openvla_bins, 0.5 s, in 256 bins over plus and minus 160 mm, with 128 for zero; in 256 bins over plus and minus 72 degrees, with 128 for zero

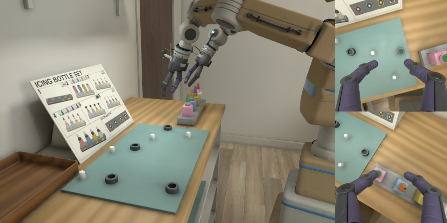R 94 -135 1211, -54 83 17, -17 -30 94, 51, tips 0 -34 146, 0 33 147. L 5 -77 1030, -29 84 45, 50 -26 82, 51, tips 0 34 146, 0 -34 147. Base. Camera 425, 0 -95 -30

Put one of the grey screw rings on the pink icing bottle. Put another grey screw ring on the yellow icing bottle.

128 128 127 128 128 128 104 128 128 128 128 128 128 128 129 127 128 128 128 104 128 128 128 128 128 128 145 242 141
